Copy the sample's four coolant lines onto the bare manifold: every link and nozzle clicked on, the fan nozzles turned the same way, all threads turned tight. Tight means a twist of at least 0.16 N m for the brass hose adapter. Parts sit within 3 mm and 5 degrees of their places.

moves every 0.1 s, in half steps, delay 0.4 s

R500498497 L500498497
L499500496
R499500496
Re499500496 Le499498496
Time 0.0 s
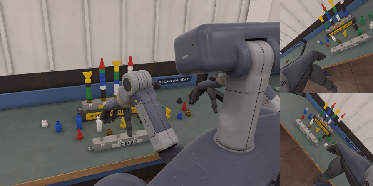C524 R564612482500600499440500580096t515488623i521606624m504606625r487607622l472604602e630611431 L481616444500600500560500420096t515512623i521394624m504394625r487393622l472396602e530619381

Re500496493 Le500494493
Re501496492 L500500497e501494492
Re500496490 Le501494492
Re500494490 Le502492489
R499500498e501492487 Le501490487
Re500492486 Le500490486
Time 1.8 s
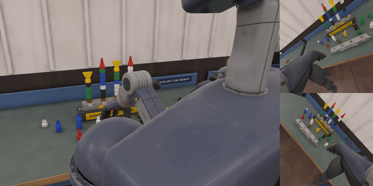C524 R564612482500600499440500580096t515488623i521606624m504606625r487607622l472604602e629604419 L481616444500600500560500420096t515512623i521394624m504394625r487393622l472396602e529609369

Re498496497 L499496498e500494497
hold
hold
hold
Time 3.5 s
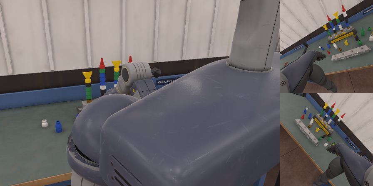C524 R564612482500600499440500580096t515488623i521606624m504606625r487607622l472604602e628602416 L482602452503599517560512421096t515512623i521394624m504394625r487393622l472396602e522607372

L519432521522508497500e446498524
L524438517520510498500e440498523
L528446512517512500500e435498519
L532456507513512501500e434496517
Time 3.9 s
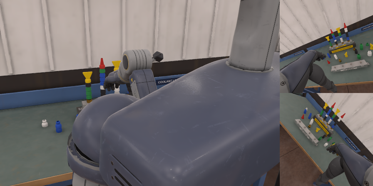C524 R564612482500600499440500580096t515488623i521606624m504606625r487607622l472604602e628601416 L485586459506594534558524423096t515512623i521394624m504394625r487393622l472396602e512607377

L531468503509512499500e432494514
L529482499504510499500e428492512
L524494495501508502500e425488509
L519508492497506502500e425486504
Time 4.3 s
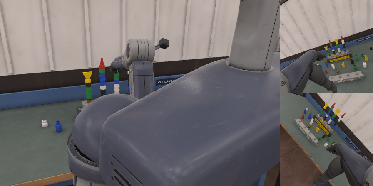C524 R564612482500600499440500580096t515488623i521606624m504606625r487607622l472604602e628602416 L491575463509589545552534422096t515512623i521394624m504394625r487393622l472396602e498606382

L512522489491504501500e425484501
L505536487487502502500e427484497
L497548482485498503500e428484492
L491558480481496504500e430484488
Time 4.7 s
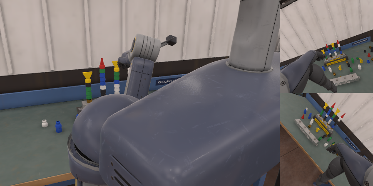C524 R564612482500600499440500580096t515488623i521606624m504606625r487607622l472604602e628601416 L497574463511589544547535419096t515512623i521394624m504394625r487393622l472396602e482604383

L482566478478496503500e436482486
L476568476478494503500e440484484
L472570471478492503500e446484482
L468568469478490503500e452486480
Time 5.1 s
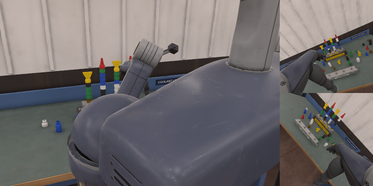C524 R564612482500600499440500580096t515488623i521606624m504606625r487607622l472604602e628602416 L497585460508594533547526416096t515512623i521394624m504394625r487393622l472396602e466600382

L467562467479488505500e457486481
L467556467481488504500e461486483
L468550469482490503500e467488484
L472542471485492503500e475492486
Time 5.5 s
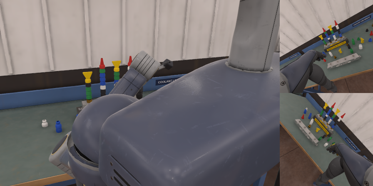C524 R564612482500600499440500580096t515488623i521606624m504606625r487607622l472604602e628601416 L490601454504598517552513415096t515512623i521394624m504394625r487393622l472396602e454597378

L477532477488492501500e482494488
L483522483491494501500e487494492
L491512487e492494496
L497504492
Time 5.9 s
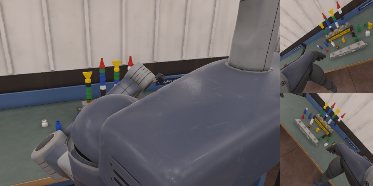C524 R564612482500600499440500580096t515488623i521606624m504606625r487607622l472604602e628602416 L483612447500600504558503419096t515512623i521394624m504394625r487393622l472396602e446595374

L499500496500500500500
hold
L499498498
hold
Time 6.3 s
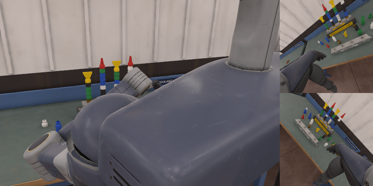C524 R564612482500600499440500580096t515488623i521606624m504606625r487607622l472604602e628601416 L481616444499600500560500420096t515512623i521394624m504394625r487393622l472396602e444594372

B501498500
B503492502
B505485504
B508478505
B511472506
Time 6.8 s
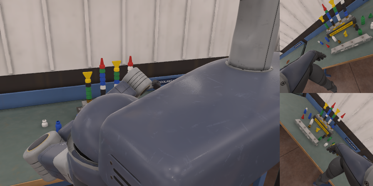C524 R564612482500600499440500580096t515488623i521606624m504606625r487607622l472604602e628601416 L481616445499600500560500420096t515512623i521394624m504394625r487393622l472396602e444594373

B513466507
B515460508
B517455510
B518451511
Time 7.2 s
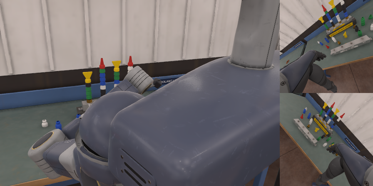C524 R566611488500600500439500579096t515488623i521606624m504606625r487607622l472604602e632601426 L483616450500600500561500421096t515512623i521394624m504394625r487393622l472396602e449594380

B520447511
B521444512
B522442513
B523440513
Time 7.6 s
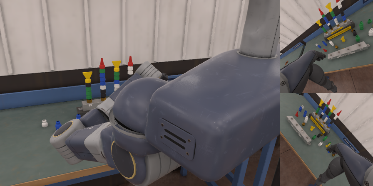C524 R573611506500600500436500577096t515488623i521606624m504606625r487607622l472604602e641601446 L491616465500600500563500423096t515512623i521394624m504394625r487393622l472396602e459594394

R499498496 B523439513
B523439513
B523440513
B522442513
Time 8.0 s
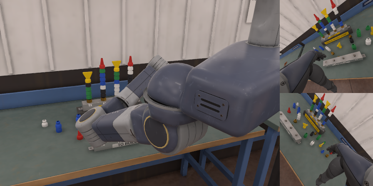C524 R581612530500600499434500575096t515488623i521606624m504606625r487607622l472604602e651601473 L500616487499600500566500425096t515512623i521394624m504394625r487393622l472396602e471594415

B521445513
B520448512
B518451510
B517455509
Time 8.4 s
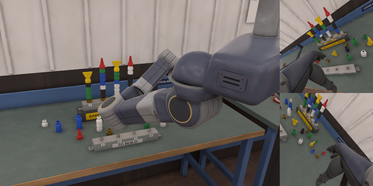C524 R588612556500600499431500572096t515488623i521606624m504606625r487607622l472604602e660601502 L509616510499600500569500428096t515512623i521394624m504394625r487393622l472396602e483594436

B515461509
B513467508
B510473506
B508479504
